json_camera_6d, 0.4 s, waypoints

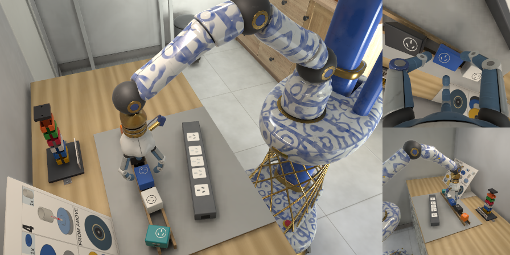R -138 111 853, 0 70 71, 35 66 -66, 64, tips 0 -40 147, 35 20 146, -35 20 146. Base. Camera 768, 0 -71 -71
{"arm": {"position": [-0.138, 0.111, 0.853], "rotation": [0.937, -0.248, 0.247, 0.350, 0.665, -0.660], "gripper": 0.064, "thumb": [0.000, -0.040, 0.147], "index": [0.035, 0.020, 0.146], "middle": [-0.035, 0.020, 0.146]}, "base": [0.000, 0.000, 0.000]}

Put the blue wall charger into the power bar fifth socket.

{"arm": {"position": [-0.139, 0.132, 0.873], "rotation": [0.935, -0.251, 0.250, 0.354, 0.663, -0.659], "gripper": 0.064, "thumb": [0.000, -0.040, 0.146], "index": [0.035, 0.020, 0.146], "middle": [-0.035, 0.020, 0.146]}, "base": [0.000, 0.000, 0.000]}
